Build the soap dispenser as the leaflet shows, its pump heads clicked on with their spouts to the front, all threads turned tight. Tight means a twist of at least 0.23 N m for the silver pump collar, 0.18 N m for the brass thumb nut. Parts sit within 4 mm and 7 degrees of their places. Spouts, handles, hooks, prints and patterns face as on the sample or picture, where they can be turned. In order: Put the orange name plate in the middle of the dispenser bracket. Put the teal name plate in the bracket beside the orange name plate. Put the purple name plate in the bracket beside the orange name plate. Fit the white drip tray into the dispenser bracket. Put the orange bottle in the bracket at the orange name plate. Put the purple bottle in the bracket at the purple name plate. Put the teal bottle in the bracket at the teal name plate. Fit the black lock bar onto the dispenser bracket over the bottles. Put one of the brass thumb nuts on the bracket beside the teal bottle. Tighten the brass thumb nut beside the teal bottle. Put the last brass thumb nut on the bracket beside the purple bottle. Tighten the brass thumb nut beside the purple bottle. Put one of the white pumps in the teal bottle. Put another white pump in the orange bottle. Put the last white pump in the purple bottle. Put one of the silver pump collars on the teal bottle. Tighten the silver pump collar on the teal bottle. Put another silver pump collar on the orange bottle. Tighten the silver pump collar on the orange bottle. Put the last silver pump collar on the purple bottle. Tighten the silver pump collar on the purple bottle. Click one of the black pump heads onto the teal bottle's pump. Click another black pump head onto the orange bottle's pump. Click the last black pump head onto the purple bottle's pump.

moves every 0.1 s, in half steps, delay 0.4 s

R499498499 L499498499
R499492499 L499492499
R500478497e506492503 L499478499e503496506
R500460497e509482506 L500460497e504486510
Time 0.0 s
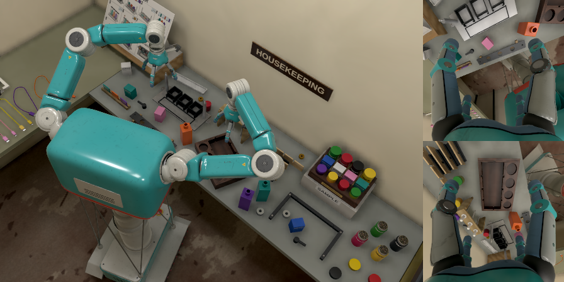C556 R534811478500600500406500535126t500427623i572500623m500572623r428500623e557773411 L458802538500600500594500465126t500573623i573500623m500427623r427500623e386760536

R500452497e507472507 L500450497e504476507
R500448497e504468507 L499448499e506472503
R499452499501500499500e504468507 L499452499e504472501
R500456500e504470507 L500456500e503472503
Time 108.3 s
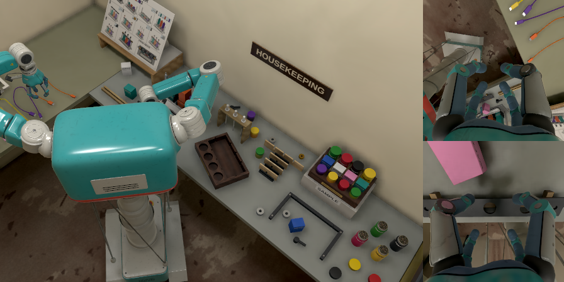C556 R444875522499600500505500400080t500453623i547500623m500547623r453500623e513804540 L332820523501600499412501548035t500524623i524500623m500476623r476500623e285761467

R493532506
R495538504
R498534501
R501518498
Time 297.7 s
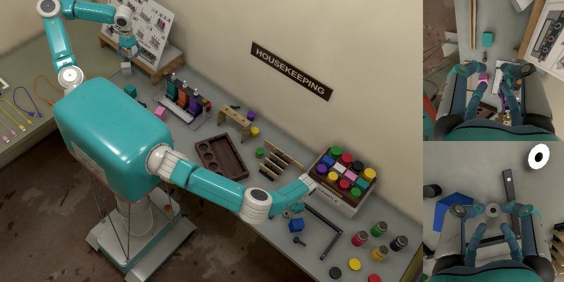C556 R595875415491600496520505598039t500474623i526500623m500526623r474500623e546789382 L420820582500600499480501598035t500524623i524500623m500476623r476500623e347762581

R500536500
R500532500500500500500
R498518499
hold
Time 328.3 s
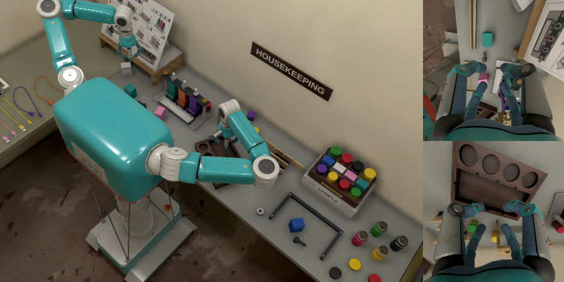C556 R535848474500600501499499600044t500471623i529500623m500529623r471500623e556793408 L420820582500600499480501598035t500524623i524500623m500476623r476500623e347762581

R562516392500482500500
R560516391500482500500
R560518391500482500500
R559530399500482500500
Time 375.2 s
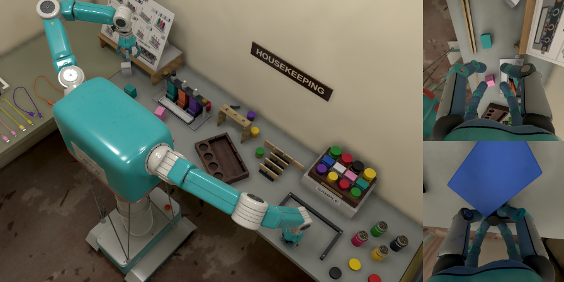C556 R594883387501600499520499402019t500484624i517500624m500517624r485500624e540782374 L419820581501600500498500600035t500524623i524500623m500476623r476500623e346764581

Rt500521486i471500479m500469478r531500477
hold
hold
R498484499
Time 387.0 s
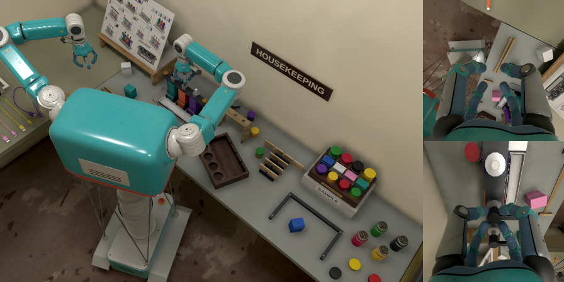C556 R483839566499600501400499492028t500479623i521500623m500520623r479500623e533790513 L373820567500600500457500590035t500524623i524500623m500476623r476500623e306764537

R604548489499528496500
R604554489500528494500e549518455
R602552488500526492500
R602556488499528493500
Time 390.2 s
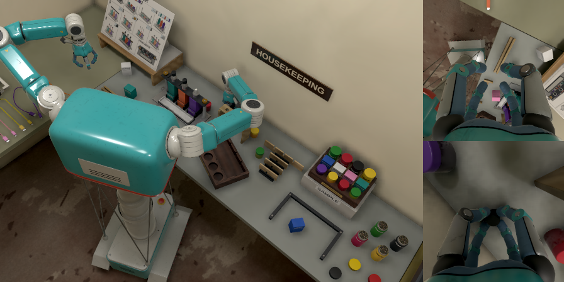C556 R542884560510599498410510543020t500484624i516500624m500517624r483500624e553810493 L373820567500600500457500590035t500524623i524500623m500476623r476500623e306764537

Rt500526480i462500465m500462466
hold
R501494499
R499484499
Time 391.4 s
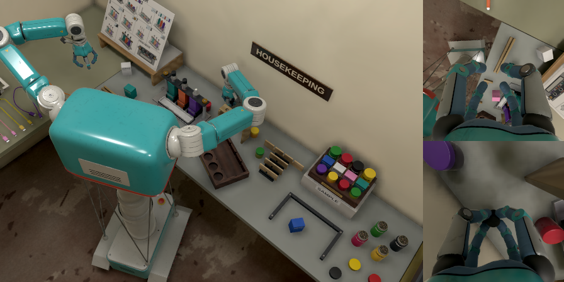C556 R538868560510599498410510543015t500486621i513500622m500515622r485500622e555802492 L373820567500600500457500590035t500524623i524500623m500476623r476500623e306764537

R455444492507596505500e495480507
R448448491506596503500e494482508
R444448492504596504500
R442450490501596504500
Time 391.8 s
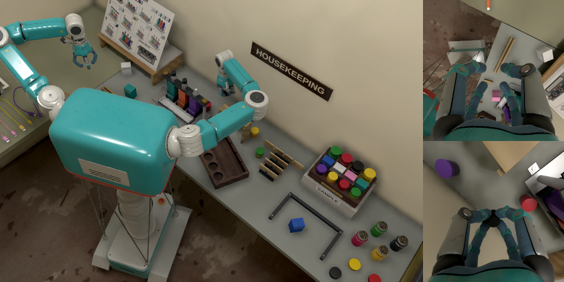C556 R530852559508600498435507576015t500486621i513500622m500515622r485500622e555795494 L373820567500600500457500590035t500524623i524500623m500476623r476500623e306764537

R443450488501596504500
R443450488503596503500
R442452490500598503500
R447458492498598504500
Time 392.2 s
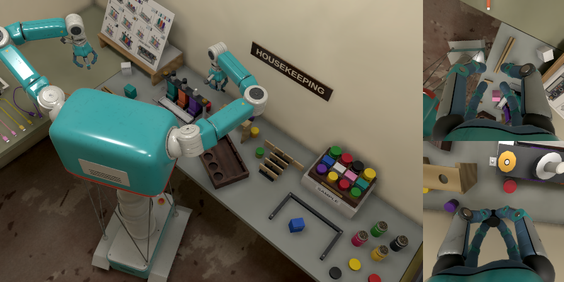C556 R517840557502600497511503599015t500486621i513500622m500515622r485500622e553791497 L373820567500600500457500590035t500524623i524500623m500476623r476500623e306764537

R451470491497592503500e487482515
R457494491497574503500e490490509
R464518493499554501500e492506510
R479532495499530501500
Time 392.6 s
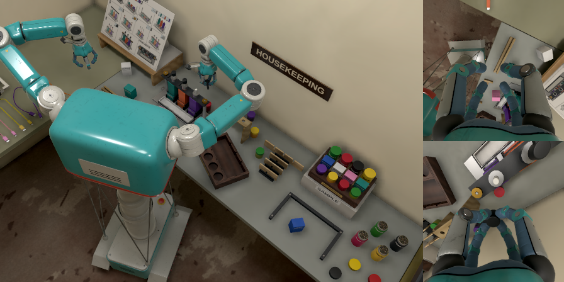C556 R505831555498600497568503573015t500486621i513500622m500515622r485500622e549788500 L373820567500600500457500590035t500524623i524500623m500476623r476500623e306764537

R493532498
R499518499
hold
Ri462501465r540501463
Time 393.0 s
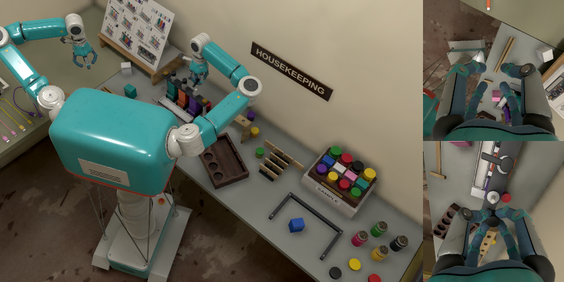C556 R496833554495600497595506530015t500486621i513500622m500515622r485500622e547788502 L373821567500600500457500590035t500524623i524500623m500476623r476500623e306765537

hold
hold
R500502500501504499500
R500506500501508499500i462501465m499462465r540501463
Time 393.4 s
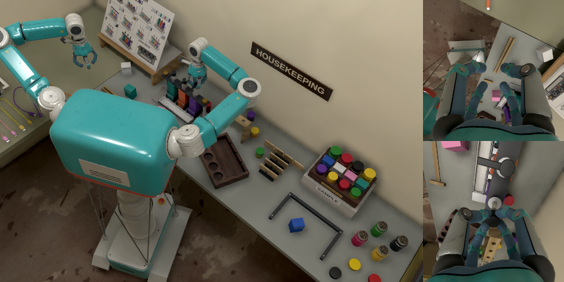C556 R496835554495600497595506530015t500486621i513500622m500515622r485500622e547789502 L373820567500600500457500590035t500524623i524500623m500476623r476500623e306765537

R499508499501510499500i462501465m499462465r540501463
R499510499501510499500i462501465m499462465r540501463
R499508499501508499500i462501465m499462465r540501463
R499508499501506499500i462501465m499462465r540501463
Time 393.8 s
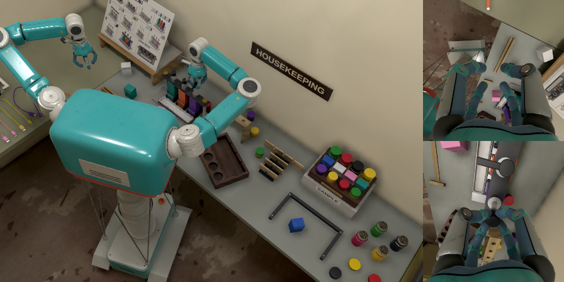C556 R496836554495600497596505528015t500486621i513500622m500515622r485500622e547790502 L373820567500600500457500590035t500524623i524500623m500476623r476500623e306765537

R499508499500506497500i462501465m499462465r540501463
R500508497i462501465m499462465r540501463
R500508497500504500500i462501465m499462465r540501463
R499508499i462501465m499462465r540501463
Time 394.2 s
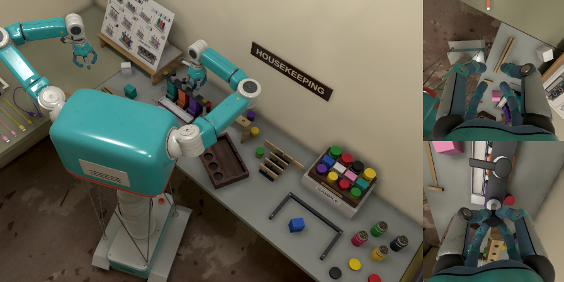C556 R496839554496600499598504521015t500486621i513500622m500515622r485500622e548791502 L373820567500600500457500590035t500524623i524500623m500476623r476500623e306765537

R500510500i462501465m499462465r540501463
R501514499i462502465m499462465r539501463
R501514499i462502466m499462466r540501463
R501516499i462502466m499462466r539502463
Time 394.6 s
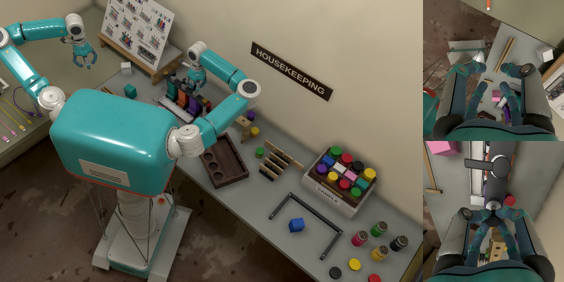C556 R496841554497600499598503518015t500486621i513500622m500515622r485500622e547792502 L373820567500600500457500590035t500524623i524500623m500476623r476500623e306765537

R500520500i462502466m499462466r539502464
R500520500i462502466m499462466r539502464
R501522499i462502466m499462466r539502465
R501528499i462500465
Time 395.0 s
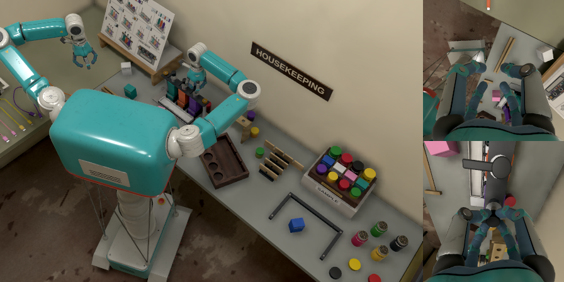C556 R496843554497600499598503518015t500486621i514500622m500515622r485500622e548793502 L373820567500600500457500590035t500524623i524500623m500476623r476500623e306765537

R501532499
R501536499
R501540499
R501500501500500500500
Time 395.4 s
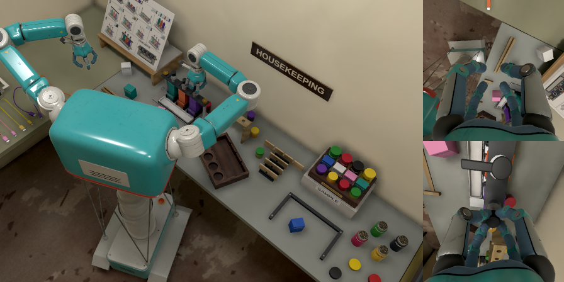C556 R496843554497600500598503518015t500486621i513500622m500515622r485500622e548793502 L373820567500600500457500590035t500524623i524500623m500476623r476500623e306765537

R501500501497500500500
hold
hold
hold
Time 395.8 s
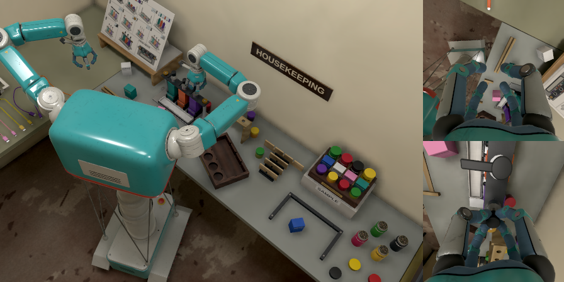C556 R496843554497600500598503518015t500486621i513500622m500514622r485500622e548793502 L373820567500600500457500590035t500524623i524500623m500476623r476500623e306765537

hold
R501500499
R500498497
hold
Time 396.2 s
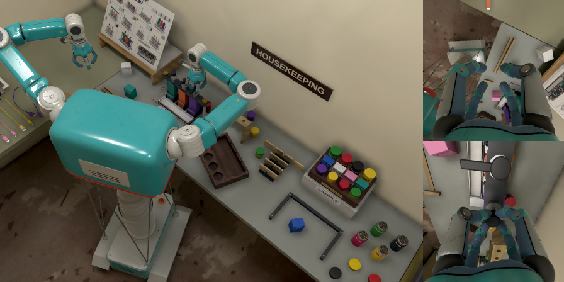C556 R496843554497600499598503518015t500486621i513500622m500514622r485500622e547793502 L373820567500600500457500590035t500524623i524500623m500476623r476500623e306765537

hold
Rt500521487i468500476m500469477r532500477
Rt500508496i487500494m500488494r513500494
Rt500499500i501500500m500501500r499500500
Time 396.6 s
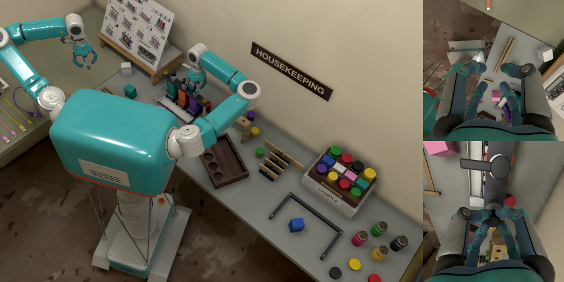C556 R496843554497600499598503518015t500486621i514500622m500514622r485500622e548793502 L373820567500600500457500590035t500524623i524500623m500476623r476500623e306765537

R500498500t500498500i502500500m500502500r498500500
Rt500497499i503500499m500502499r498500499
Rt500497499i503500499m500503499r497500499
Rt500497500i503500500m500503500
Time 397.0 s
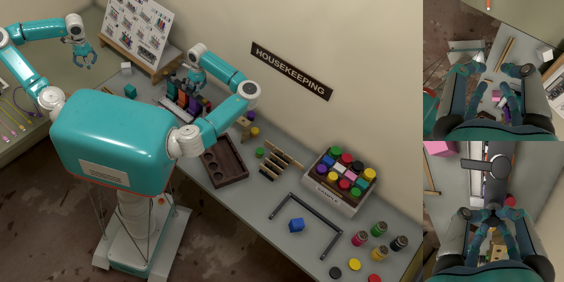C556 R496843554497600499598503518017t500485622i515500623m500516622r484500623e548793502 L373820567500600500457500590035t500524623i524500623m500476623r476500623e306765537

Rt500499500
R500494497i502500500m500502500r498500500
R500486497t500498501i504500501m500503501r497500501
R500474497t500497502
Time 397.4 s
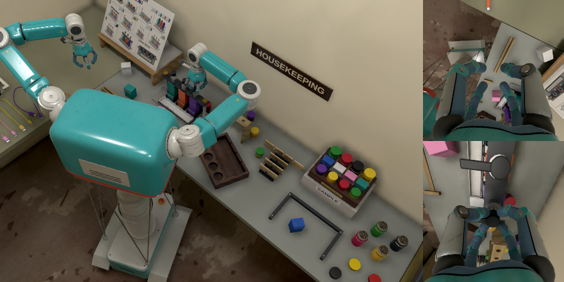C556 R496843554497600499598503518025t500481621i519500622m500520622r480500622e548793502 L373820567500600500457500590035t500524623i524500623m500476623r476500623e306765537

R499454496t500496502i503500501
R501436489500498500500i502500500
R506420471501488499500m500501500r499500500
R511412450500474497500t500496500i505500500m500505500r495500500
R513414428500466497500t500487500i513500500m500513500r487500500e524442461
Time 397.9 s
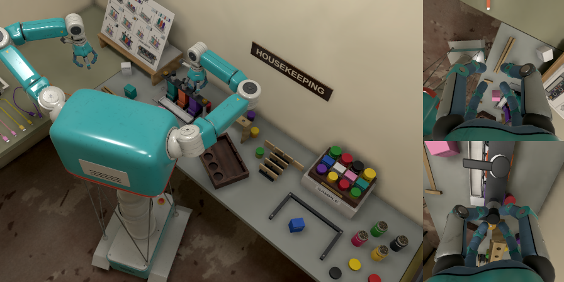C556 R496837554497600499598503518030t500478623i522500623m500522623r478500623e548790502 L373820567500600500457500590035t500524623i524500623m500476623r476500623e306765537

R516422417500462497500t500487500i513500500m500514500r486500500e531438448
R515432421500464497500e528450447
R512444433500468497500e519454453
R509460451500478497500m500502500e513460461
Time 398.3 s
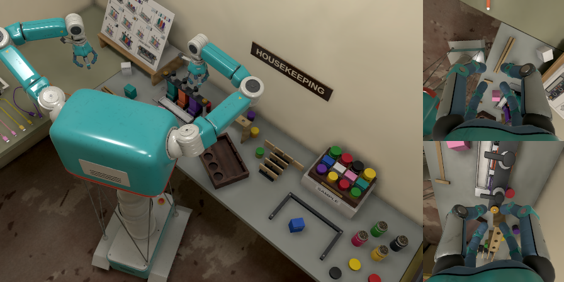C556 R498822546498600499595502531036t500475623i525500623m500524623r476500623e551780497 L373820567500600500457500590035t500524623i524500623m500476623r476500623e306765537

R506472468500486500500e508476473
R502486485
R502494496499498499500
hold
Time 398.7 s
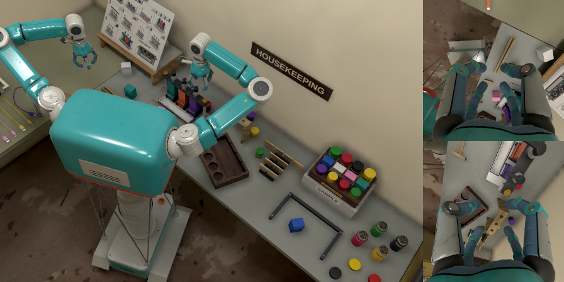C556 R501808531500600500584500554059t500464623i536500623m500536623r463500623e556769486 L373820567500600500457500590035t500524623i524500623m500476623r476500623e306765537

R500498500500500500500
R499498499
hold
hold
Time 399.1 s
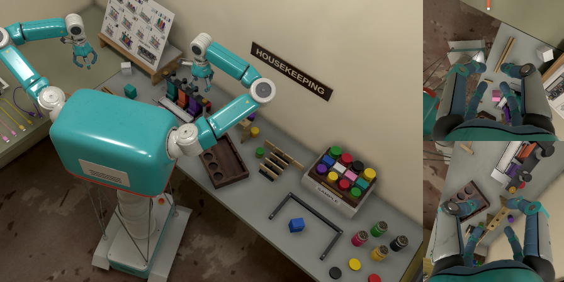C556 R501805528501600500581500558060t500464623i536500623m500537623r463500623e557768485 L373820567500600500457500590035t500524623i524500623m500476623r476500623e306765537

hold
hold
hold
hold
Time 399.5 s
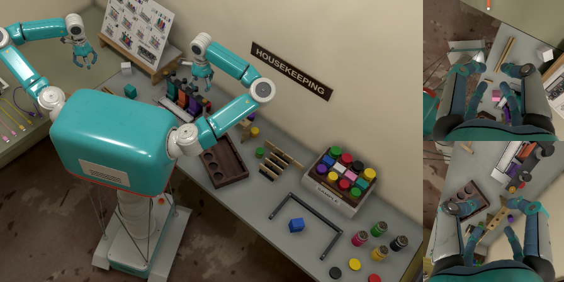C556 R501805528500600500582500558060t500464623i536500623m500537623r463500623e557768485 L373820567500600500457500590035t500524623i524500623m500476623r476500623e306765537

hold
hold
hold
hold
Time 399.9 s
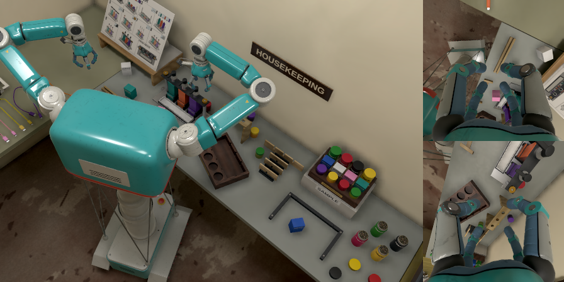C556 R501805528500600500582500558060t500464623i536500623m500537623r463500623e557768485 L373820567500600500457500590035t500524623i524500623m500476623r476500623e306765537

done
